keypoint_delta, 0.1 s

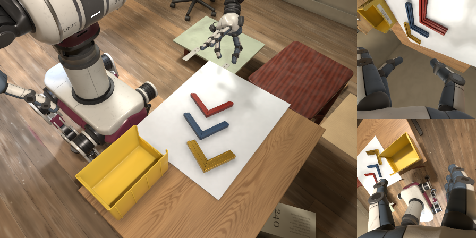R -350 475 329, 30 95 -13, -89 23 -40, 126, tips 0 -75 145, 23 74 147, 0 74 147, -23 74 147. L 170 632 719, -12 56 -82, 78 56 28, 60, tips 0 40 145, 23 -100 132, 0 -38 147, -23 -102 129. Camera 1485, 0 82 58, 100 0 0

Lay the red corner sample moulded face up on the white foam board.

done
